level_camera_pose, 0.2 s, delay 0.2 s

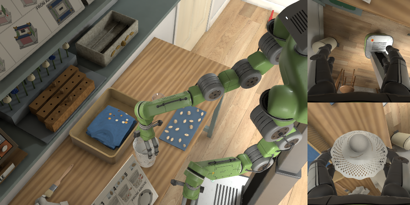R 8 1446 871, 2 99 -11, 54 -11 -84, 112, tips 19 -65 147, 18 64 147, -18 64 147, -18 -62 147. L 201 1447 606, 0 100 0, 26 0 97, 126, tips 18 74 147, 18 -74 147, -18 -74 147, -18 74 147. Base. Camera 1606, 2 78 62, 100 -3 0
R502861468502599489554489416112t500500500i500500500m500500500r500500500 L550862401500600500526500597126t500500500i500500500m500500500r500500500 B500500500

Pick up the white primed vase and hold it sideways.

R503845487491587452506452412097t500527503i500459501m500458501r500539501 L550862402500600500526500597126
